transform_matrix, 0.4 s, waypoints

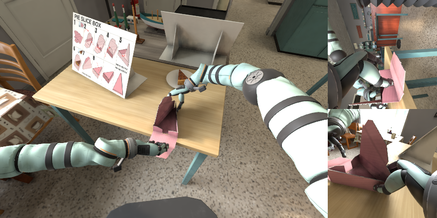R 538 -98 32, -53 22 -82, 32 95 5, 26, tips 13 20 104, 18 61 105, 4 57 106. L 372 -23 35, 58 -45 -68, 40 88 -24, 30, tips 13 -10 105, 13 -69 106, 5 -37 62. Base. Head -6 45. Camera 141 -7 556, 60 -7 -79, -10 -99 1
right matrix: -0.785 0.322 -0.530 0.538 0.237 0.946 0.223 -0.098 0.573 0.049 -0.818 0.032; gripper: 0.026; thumb: 0.013 0.020 0.104; index: 0.018 0.061 0.105; middle: 0.004 0.057 0.106
left matrix: -0.706 0.399 0.585 0.372 0.129 0.885 -0.448 -0.023 -0.696 -0.241 -0.676 0.035; gripper: 0.030; thumb: 0.013 -0.010 0.105; index: 0.013 -0.069 0.106; middle: 0.005 -0.037 0.062
base: 0.000 0.000 0.000
head: -0.105 0.784

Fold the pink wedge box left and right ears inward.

right matrix: -0.783 0.323 -0.531 0.538 0.237 0.945 0.225 -0.099 0.575 0.050 -0.817 0.032; gripper: 0.012; thumb: 0.014 0.036 0.100; index: 0.017 0.051 0.103; middle: 0.004 0.049 0.103
left matrix: -0.707 0.401 0.583 0.368 0.130 0.884 -0.450 -0.022 -0.695 -0.242 -0.677 0.034; middle: 0.005 -0.036 0.062
